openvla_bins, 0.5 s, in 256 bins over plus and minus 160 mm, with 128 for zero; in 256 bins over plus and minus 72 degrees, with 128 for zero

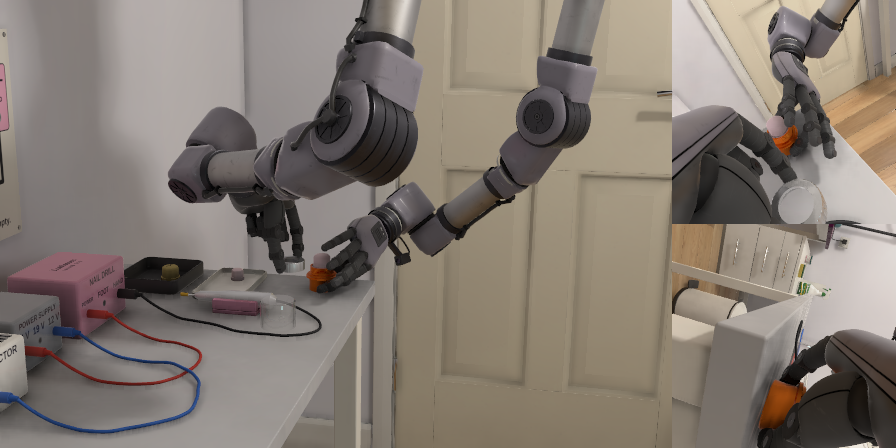R -27 87 1528, -90 43 -5, 14 19 -97, 68, tips 20 37 125, 24 86 126, 5 153 102, -20 145 97, -43 116 92. L -73 50 1371, 20 97 17, -27 22 -94, 26, tips 15 -16 124, 22 -70 126, 5 -44 64, -12 -42 56, -28 -39 52. Base. Camera 455, 0 -97 -23

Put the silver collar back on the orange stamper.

128 128 128 128 128 128 141 128 128 128 128 128 128 128 128 128 128 128 128 128 128 128 156 109 213 128 144 132 29 129 124 127 128 133 127 128 128 128 128 127 127 128 127 127 128 128 128
